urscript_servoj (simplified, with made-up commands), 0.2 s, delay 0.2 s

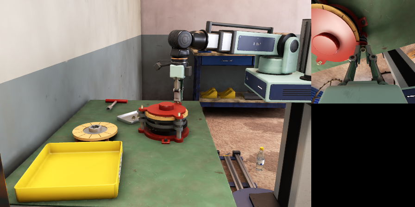R joints -31 94 40 40 0 -94 50, 515 274 118, 0 0 -100, -34 -94 0, 12. Torso joints 665. Base. Camera 545 1320 401, 6 -96 -28, -100 -6 0
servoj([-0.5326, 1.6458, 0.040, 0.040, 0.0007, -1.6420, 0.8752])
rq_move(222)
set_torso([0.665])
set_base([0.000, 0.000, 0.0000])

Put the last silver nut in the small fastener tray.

servoj([-0.5321, 1.6459, 0.040, 0.040, 0.0039, -1.6444, -0.1597])
rq_move(255)
